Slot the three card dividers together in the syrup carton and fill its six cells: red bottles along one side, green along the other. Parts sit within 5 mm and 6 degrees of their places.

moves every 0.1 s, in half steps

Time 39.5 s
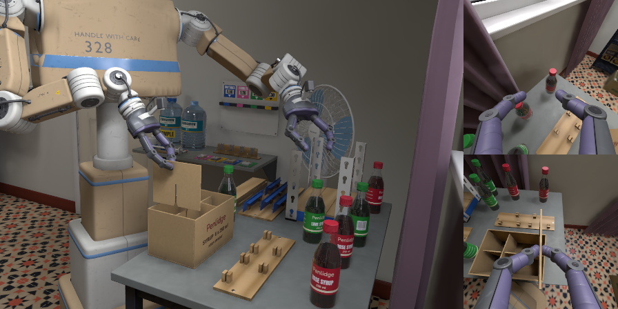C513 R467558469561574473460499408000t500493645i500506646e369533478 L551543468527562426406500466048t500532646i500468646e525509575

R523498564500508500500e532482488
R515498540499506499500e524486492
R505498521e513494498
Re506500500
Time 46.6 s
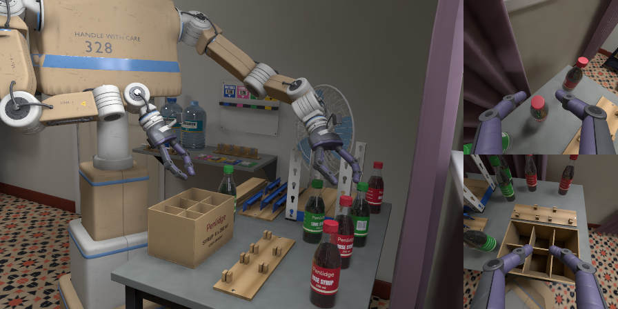C513 R473567484561577480469501405026t500478646i500521646e373534482 L571563468531564430409500460048t500532646i500468646e523510568

R481454398499474489500e476520532 L511512502
R478462392499474489500e501504517
R478470389499474489500e516488479
R480476391498472487500
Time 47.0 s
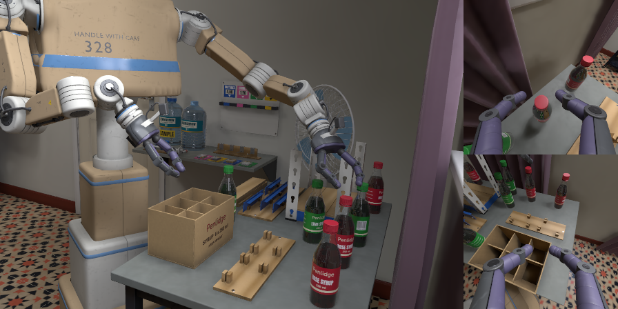C513 R470560462570571493488502401026t500478646i500521646e371535485 L572564468532564430409500459048t500532646i500468646e522509566

R480484388499472489500
R480488391499472489500
R480492396498474490500
R482494403498476490500
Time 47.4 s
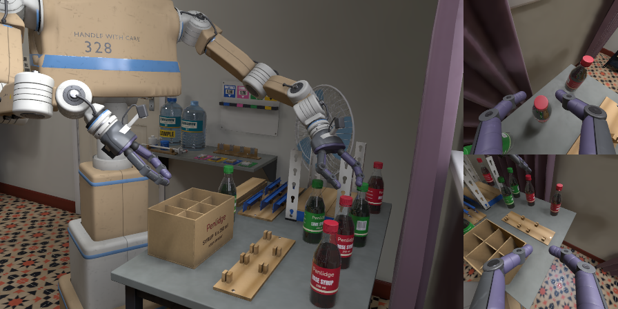C513 R467558441575565506507501400026t500478646i500521646e371526468 L572564468532564430409500459048t500532646i500468646e522510566

R486496429500482492500
R489496452500488494500
R492496476500494497500
hold
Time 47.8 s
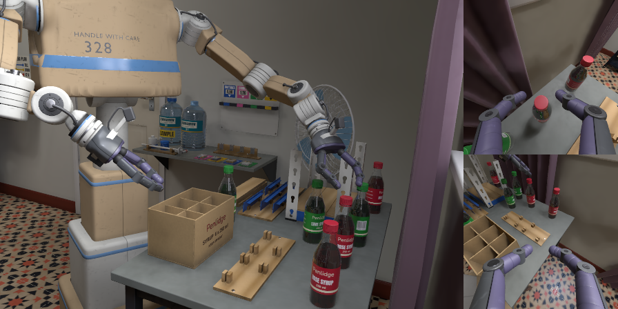C513 R465558430577562514517501401026t500478646i500521646e372516458 L572564468532564430409500459048t500532646i500468646e522510566

R497498503
hold
hold
hold
L494496500
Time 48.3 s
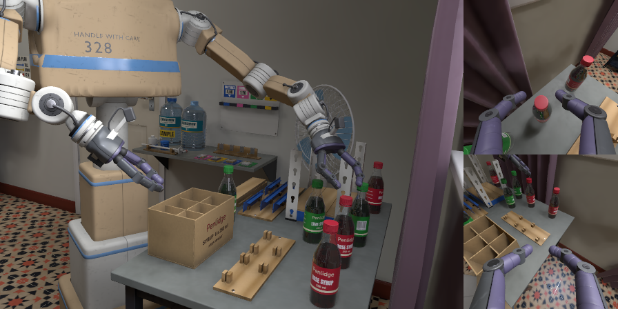C513 R465558430577562514517501401026t500478646i500521646e372516458 L572564468532564430409500459048t500532646i500468646e522510566

hold
L494496500
hold
hold
hold
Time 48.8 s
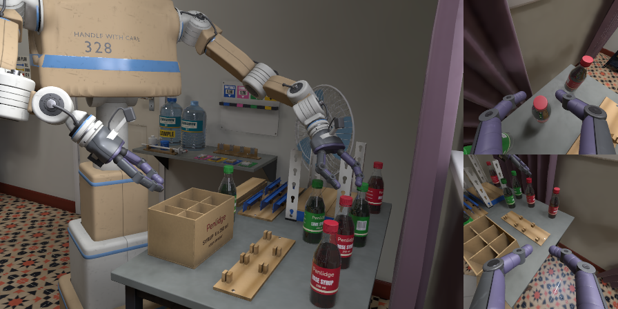C513 R465558430577562514517501401026t500478646i500521646e372517458 L572564468532564430409500459048t500532646i500468646e522510566

L497508503t500495500i500504500
L497522503
L497532503t500495500i500504500
L497534503t500495500i500504500
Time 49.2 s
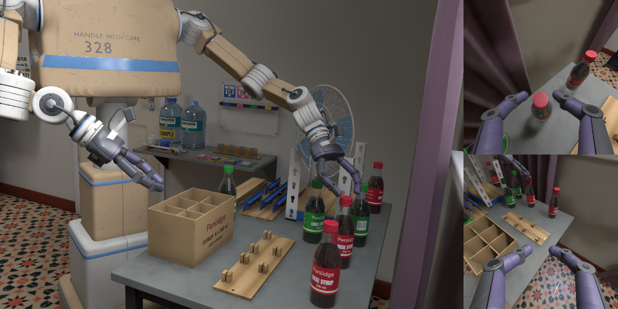C513 R465558430577562514517501401026t500478646i500521646e372517458 L572569468531564430409500459040t500528646i500471646e521510564

L496530504t500495500i500504500
L495522503t500495500i500504500
L496510504t500495500i500504500
Lt500495500i500504500
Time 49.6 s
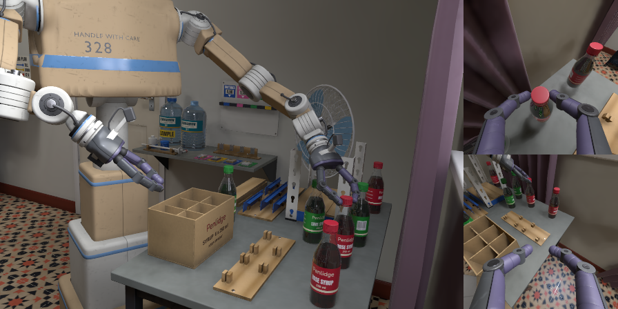C513 R465558430577562514517501401026t500478646i500521646e372517458 L572575468531564430409500459029t500522646i500476646e519511562

Lt500501500i500504500
Lt500499500i500501500
Lt500491497i500511497
Lt500482493i500522491
L496492502t500478491i500530486
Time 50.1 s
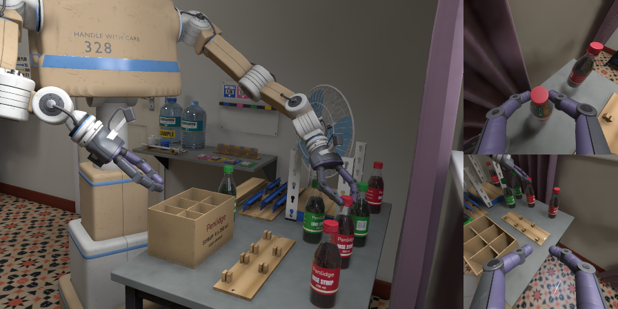C513 R465558430577562514517501401026t500478646i500521646e372517458 L572575468532565430409500459023t500519645i500479646e519511562

L496476502t500480491i500530486
L496454502t500480491i500531486
L496430502497500500500e521484521
L495412503e527476521
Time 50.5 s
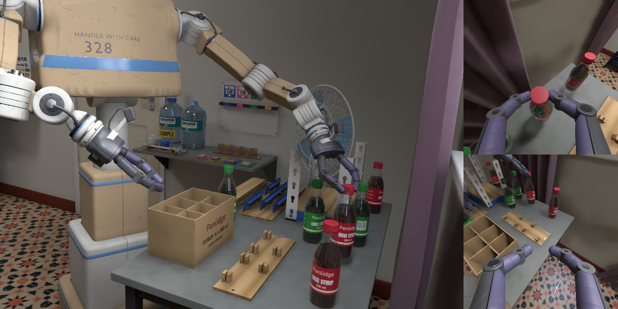C513 R466558430577562514517501401026t500478646i500521646e372517458 L572567468532564430409500459023t500518645i500479646e521510566

L490394502500502500500
L480390501500506500500
L456400501500514500500
L429412501500522500500
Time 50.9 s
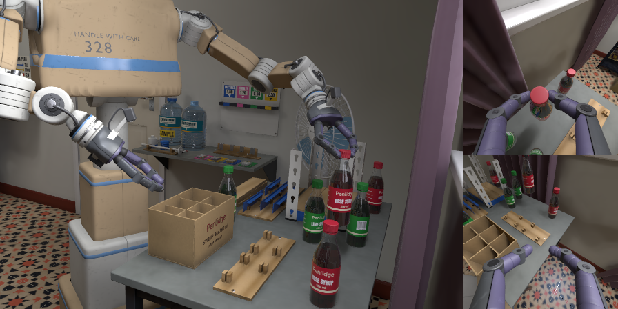C513 R465558430577562514517501401026t500478646i500521646e372516458 L565544468527564428406500465022t500518645i500479646e526505571

R496496502 L408434501500530500500
L400448501500534500500e509488505
L391454499499536501500e506490500
L391460499500536503500e502490491
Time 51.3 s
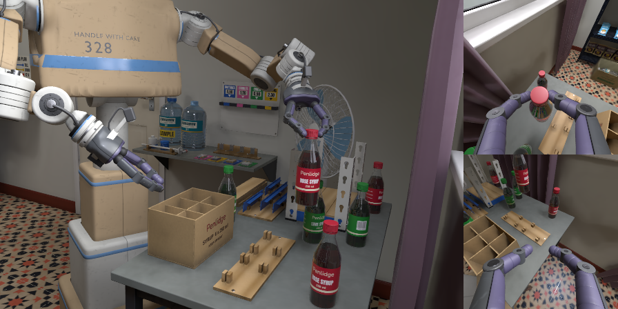C513 R465558430577562514517501401026t500478646i500521646e372516458 L547535468512564424401501484022t500518645i500479646e528504574

L387466498500538503500e499494486
L387472498500538500500e498496482
L388482499500538500500
L385488499500538503500
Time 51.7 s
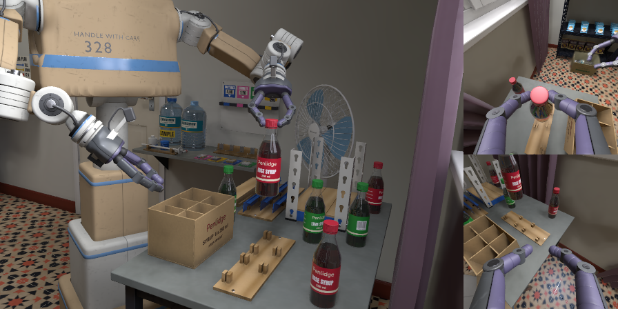C513 R465558430577562514517501401026t500478646i500521646e372516458 L524530468492564424401501511022t500518645i500479646e528503572

L384496498500540503500
L384502498500540500500
L388508499500538500500
L389512498501536501500
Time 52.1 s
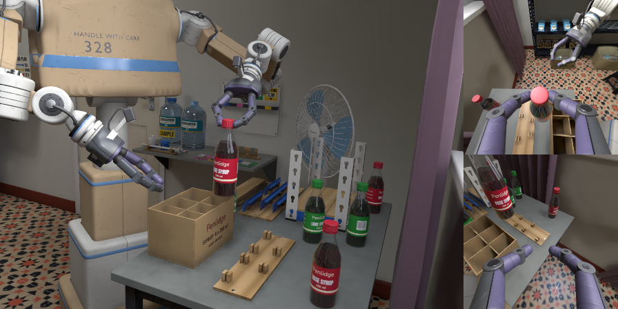C513 R465558430577562514517501401026t500478646i500521646e372516458 L496532467469564430409500541022t500518645i500479646e525506566

L397518499500534500500
L406520500499530501500
L442526502499520501500
L473528503500510500500
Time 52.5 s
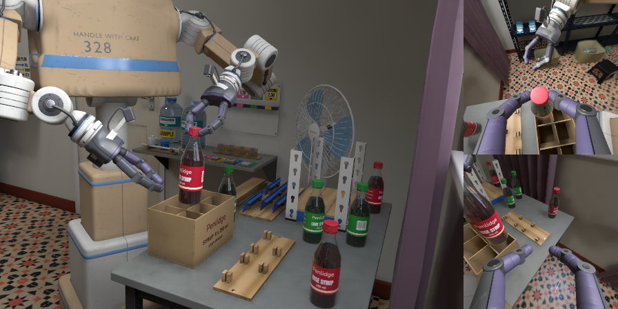C513 R465558430577562514517501401026t500478646i500521646e372516458 L480536467456564437418500557022t500518645i500479646e520509560

L492518503
hold
hold
hold
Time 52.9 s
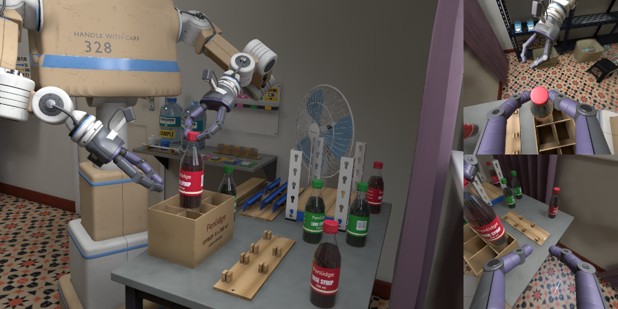C513 R465558430577562514517501401026t500478646i500521646e372516458 L479539467455564437419500558022t500518645i500479646e519510560

hold
hold
hold
L499496504
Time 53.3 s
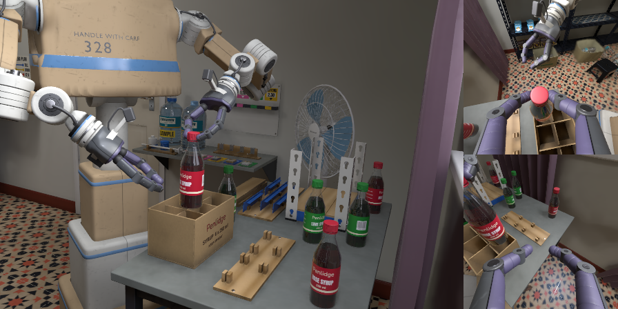C513 R465558430577562514517501401026t500478646i500521646e372516458 L480539467456564437418500558022t500518645i500479646e519510561

hold
L500496503
L500496503
hold
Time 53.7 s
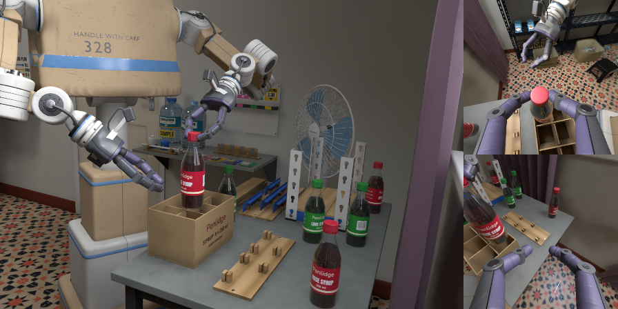C513 R465558430577562514517501401026t500478646i500521646e372516458 L480539467456564437418500558022t500518645i500479646e519510561

L497498503
L495506503
L493514502
L495518503
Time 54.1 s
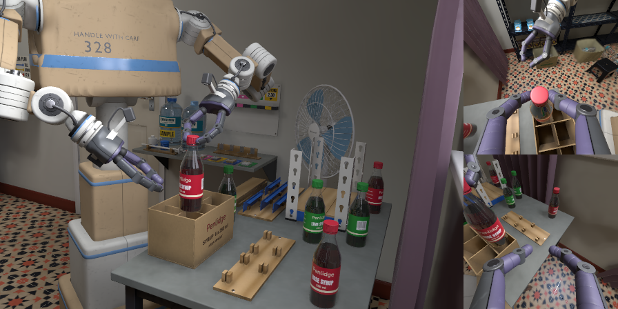C513 R465558430577562514517501401026t500478646i500521646e372516458 L479541467456564437418500558022t500518645i500479646e518512561

L497518503
L499516501
L499518501
L497520503
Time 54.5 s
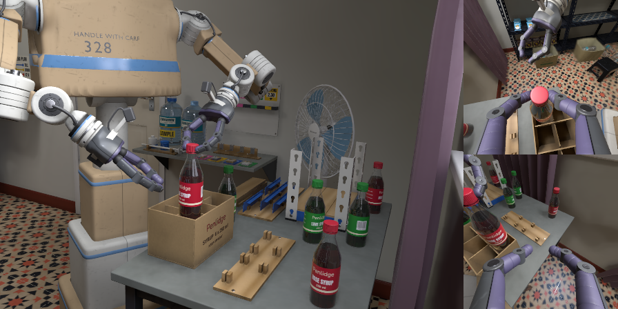C513 R465558430577562514517501401026t500478646i500521646e372516458 L479547467455564437418500558022t500518645i500479646e517514562

L499522504
L499532504
L499540501
L499548501
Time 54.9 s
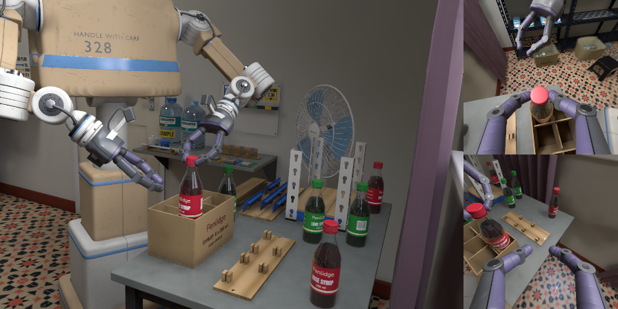C513 R465558430577562514517501401026t500478646i500521646e372516458 L479555467455564437418500558022t500518645i500479646e515517564

L497552503
L497554503
L497552503
L500550503
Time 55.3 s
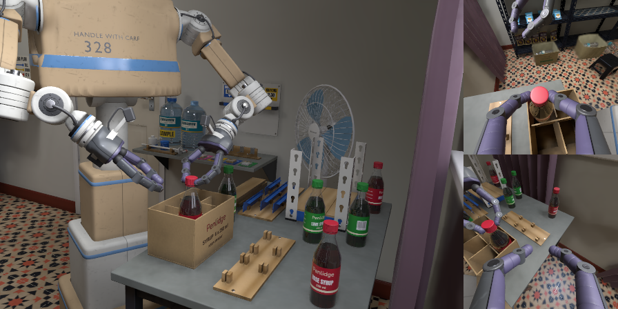C513 R465558430577562514517501401026t500478646i500521646e372516458 L479568467455564437419500558022t500518645i500479646e512521565

L500542503
L499528501
L497516503
L497504503
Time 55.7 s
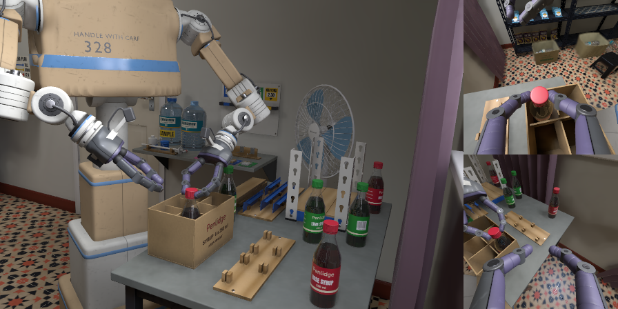C513 R465558430577562514517501401026t500478646i500521646e372516458 L479574467455564437418500558022t500518645i500479646e510522565

hold
L500498503
L500498503
Lt500485494i500524490
Lt500495498i500509497
L499496501t500501500i500499500
L499488501t500503500i500497500
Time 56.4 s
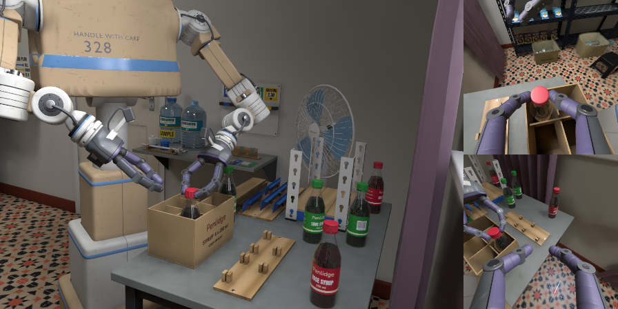C513 R465558430577562514517501401026t500478646i500521646e373516458 L479574467456564437418500558025t500520646i500478646e510523565

L500474503t500504500i500495500
L503450503t500513500i500489500e520480496
L512432505500496500500t500512500i500492500
L544440510503484500500t500507500
